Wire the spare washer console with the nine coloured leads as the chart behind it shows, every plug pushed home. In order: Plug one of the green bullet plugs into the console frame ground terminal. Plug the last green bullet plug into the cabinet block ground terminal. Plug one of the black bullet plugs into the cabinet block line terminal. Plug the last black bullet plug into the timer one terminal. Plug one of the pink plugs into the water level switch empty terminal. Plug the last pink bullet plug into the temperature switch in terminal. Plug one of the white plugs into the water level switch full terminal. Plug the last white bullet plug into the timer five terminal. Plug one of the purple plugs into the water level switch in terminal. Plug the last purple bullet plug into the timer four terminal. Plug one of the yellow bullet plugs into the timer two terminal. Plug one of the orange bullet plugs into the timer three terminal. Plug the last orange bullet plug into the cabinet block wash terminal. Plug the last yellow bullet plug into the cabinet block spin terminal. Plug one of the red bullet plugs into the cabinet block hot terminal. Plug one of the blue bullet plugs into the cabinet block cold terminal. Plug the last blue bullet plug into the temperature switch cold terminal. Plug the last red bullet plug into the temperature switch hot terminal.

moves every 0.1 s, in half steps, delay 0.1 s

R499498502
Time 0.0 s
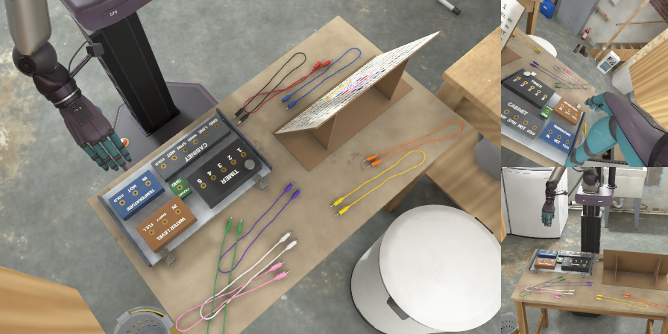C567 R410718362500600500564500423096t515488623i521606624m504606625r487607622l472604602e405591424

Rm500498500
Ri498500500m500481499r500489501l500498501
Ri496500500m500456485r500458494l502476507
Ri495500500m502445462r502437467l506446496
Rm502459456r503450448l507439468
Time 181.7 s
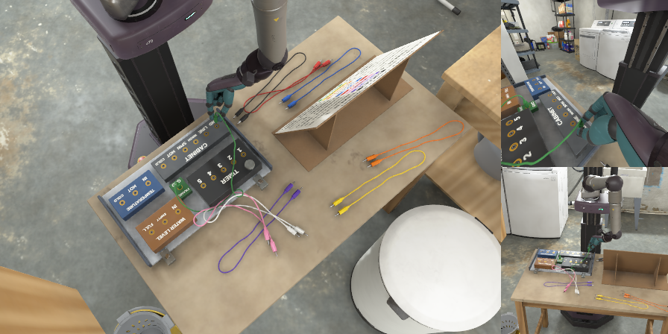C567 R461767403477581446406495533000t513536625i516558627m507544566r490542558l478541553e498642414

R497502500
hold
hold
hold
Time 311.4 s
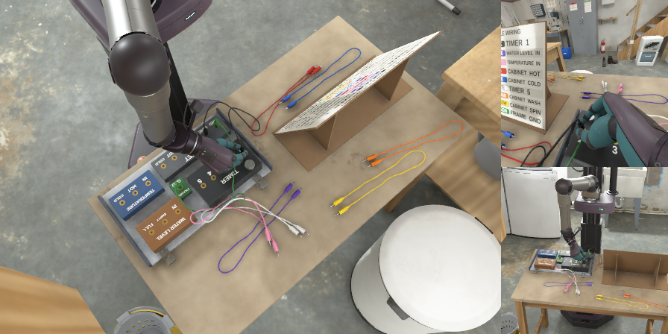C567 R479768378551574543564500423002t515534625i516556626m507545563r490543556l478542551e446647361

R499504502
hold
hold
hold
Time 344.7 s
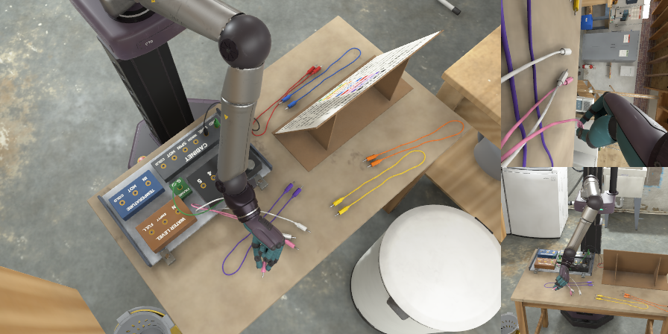C567 R494776303483566427595493471002t514534625i516557626m507545563r490542557l478541551e487663386

R492388497535522475500t500508498i501493498m500499503r500499502l501499502
R486398502536524474500t501508498i502492497
R475408507534526473500t501509498i502490497
R461420514532528472500t501510498m500500499r500501499l500500499
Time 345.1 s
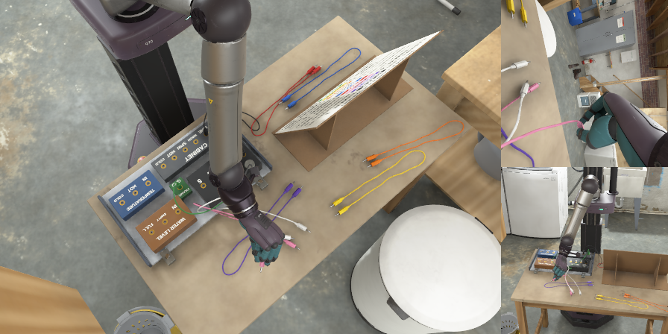C567 R493758303485581443590487458001t514534624i516557626m507544567r490541559l479540554e477640382

R449434520530528472500t501511497i501489497m500501498r500501498l500501499
R438452525528528471500t501510497l500501498
R433466529526528470500t501508498i501490497m500500498
R430478529526530470500t501506498i502491497
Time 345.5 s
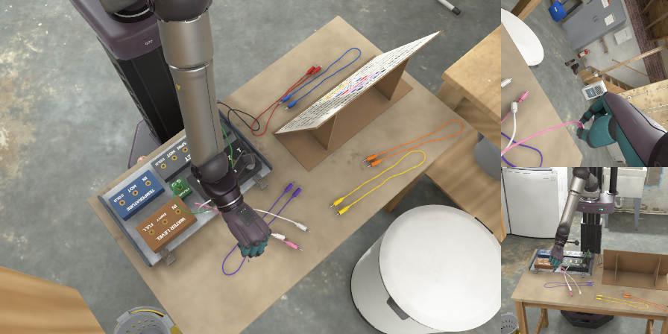C567 R486747307491591460579482441001t513535625i516557627m507545565r490542558l478541553e462624380

R428484530526530470500i502492497m500500501l500500501
R428488530526532470500i501493498m500500502r500500501l500499502
R426490528525532469500m500500503r500499502
R426492528522532469500l501499502
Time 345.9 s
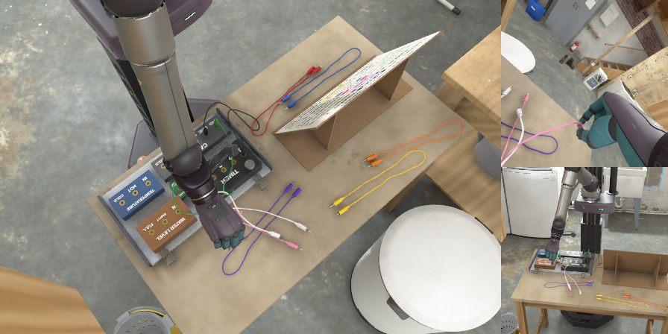C567 R475744312502597475564480426001t513534624i517557626m507544565r490542558l478541553e447618376

R425494530522532469500
R424496532522532469500
R422498531522532469500
R420498529520532468500
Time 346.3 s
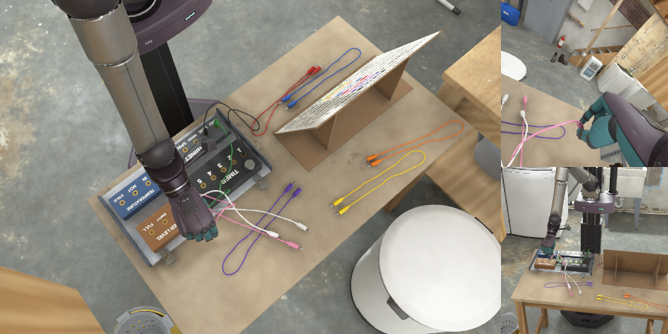C567 R463743318516598486545481413001t514535624i516557627m507544567r490541560l479540554e432615374

R418498530520530468500
R415500533521530466500
R411502532520530465500e392508507
R409510536520530465500
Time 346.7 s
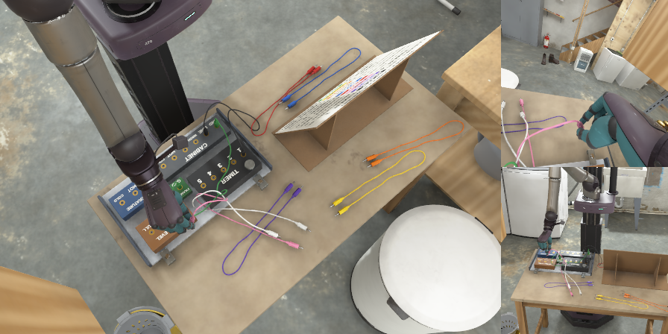C567 R450743323532595494525485404001t514535624i516557627m507544567r490541560l479540554e415615373

R405520538518530464500
R409544538518528464500
R418570533517526463500
R438590525513522468500
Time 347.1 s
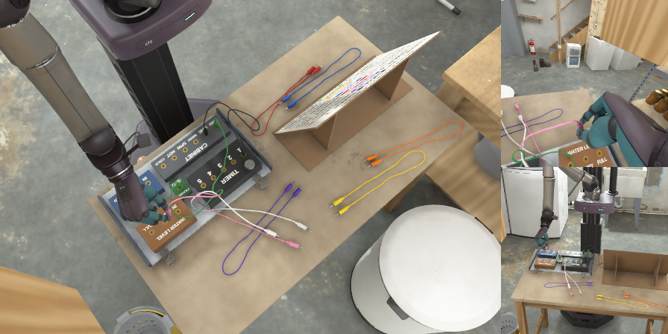C567 R435746328550587496505493400001t514535624i516557627m507544567r490541560l479540554e396619374

R461596517510516475500
R483586510506510485500
R494570505
R498548503
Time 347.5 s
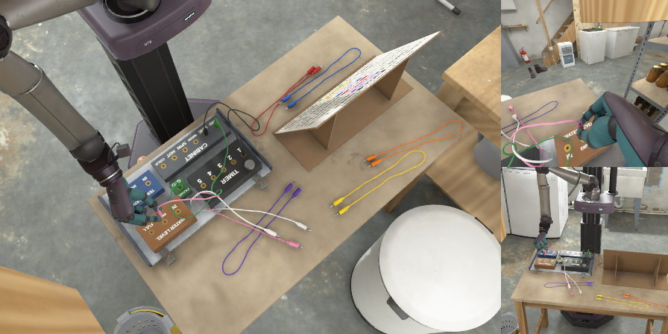C567 R427761331563578496494500400001t514535624i516557627m507544567r490541560l479540554e383637370

hold
R500508503
hold
hold
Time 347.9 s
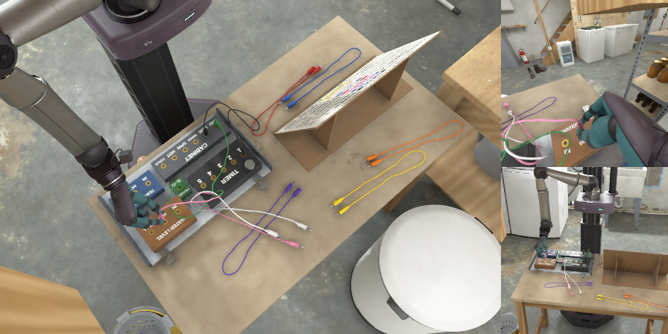C567 R427767332564577496493500400001t514535624i516557627m507544567r490541560l479540554e381643368

hold
hold
hold
hold
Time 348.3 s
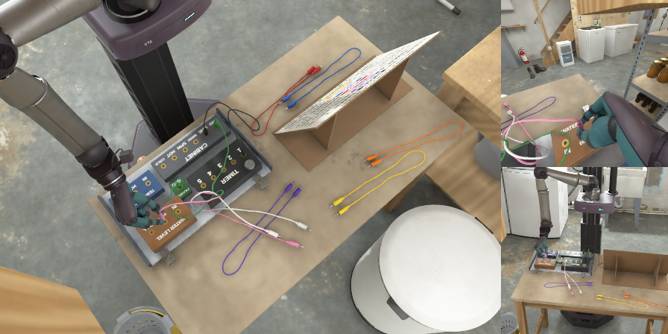C567 R427767332564577496493500400001t514535624i516557627m507544567r490541560l479540554e382643368

hold
hold
hold
hold
